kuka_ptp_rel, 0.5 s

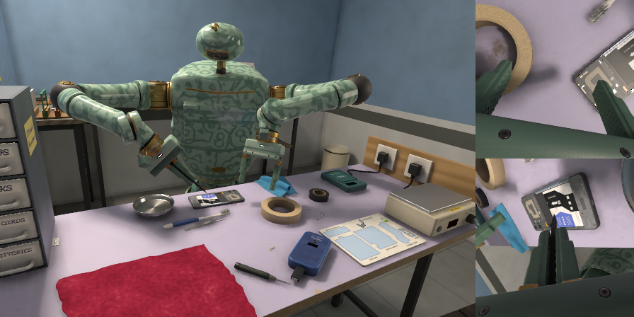R joints 115 52 -103 112 -69 55 -158, 509 -94 79, -7 71 -70, 7 -70 -71, 5. L joints 129 40 -111 127 -124 72 39, 519 104 70, 35 -21 -91, -53 -85 -1, 88. Torso joints 141. Base. Camera 1277 -29 419, -94 9 -34, 8 100 5

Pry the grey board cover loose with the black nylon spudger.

R: PTP_REL {A1 -1.49, A2 -4.10, A3 0.47, A4 -1.09, A5 -0.30, A6 -1.12, A7 0.12}
R: GRIP(0.1)
L: PTP_REL {A1 -3.80, A2 -6.57, A3 0.96, A4 -4.22, A5 13.10, A6 -7.83, A7 -34.25}
